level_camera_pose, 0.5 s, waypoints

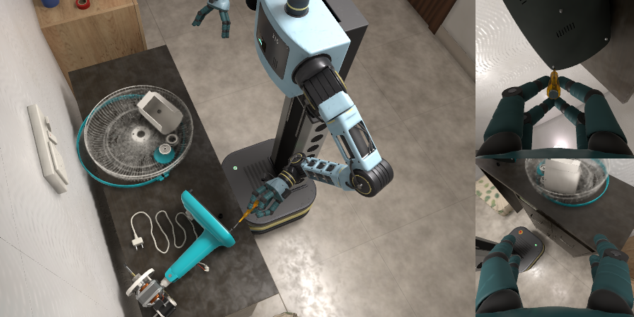R -52 1239 1240, -29 77 -57, -89 1 46, 112, tips 19 -66 131, 19 66 131, -19 66 131, -19 -66 131. L 116 1304 502, -69 14 -70, 41 89 -22, 7, tips 18 10 131, 19 -13 131, -19 -5 130, -19 5 130. Camera 2234, 4 88 47, 100 -4 0
R487810560471577443411501546112t500500500i500500500m500500500r500500500 L529826375431514430541589478007t500500500i500500500m500500500r500500500

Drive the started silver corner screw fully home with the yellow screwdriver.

L529829376430515430478589541000t499477487i503536476m500531478r500470478
